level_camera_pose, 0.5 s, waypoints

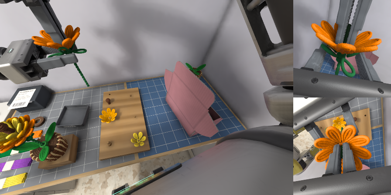R -200 114 265, 0 100 0, -17 0 99, 5. L -193 149 266, 92 2 39, 39 0 -92, 56. Base. Head -22 52. Camera 1299, 0 78 62, 100 0 0
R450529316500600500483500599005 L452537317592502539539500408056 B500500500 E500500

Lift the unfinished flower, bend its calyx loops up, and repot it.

R450528316500600500456500590000 L452543317593502538538500407056 B499500500
